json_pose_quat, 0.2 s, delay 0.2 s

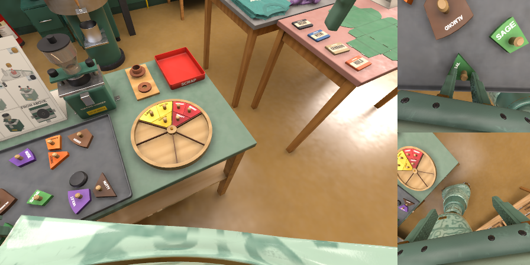R 362 -197 1285, 0 0 -100, 0 -100 0, 110. L 112 527 835, 1 -1 -100, 33 -94 1, 28. Base. Camera 122 5 1397, 53 4 -85, 8 -100 0
{"right": {"position": [0.362, -0.197, 1.285], "rotation": [0.000, -1.000, -0.001, 0.002], "gripper": 0.110}, "left": {"position": [0.112, 0.527, 0.835], "rotation": [0.006, 0.986, 0.168, 0.002], "gripper": 0.028}, "base": [0.000, 0.000, 0.000]}

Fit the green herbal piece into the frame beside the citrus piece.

{"left": {"position": [0.112, 0.528, 0.832], "rotation": [0.005, 0.986, 0.168, 0.002], "gripper": 0.000}}
